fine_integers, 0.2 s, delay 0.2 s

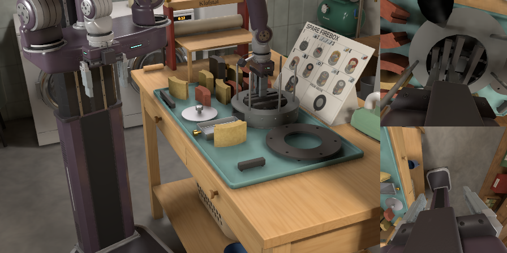R 327 -125 303, 0 0 -100, 0 -100 0, 94. L 250 524 89, 0 0 -100, 96 -27 0, 23. Base. Camera 1486 -644 792, -74 50 -45, 58 81 -4
32695,-12481,30346,31397,1,-33,9400,25014,52426,8918,-25013,-18969,-52,2294,0,0,0

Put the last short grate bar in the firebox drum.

32701,-12480,30344,31392,1,-11,9400,25017,52439,9236,-25015,-18967,-65,2966,-1,0,1
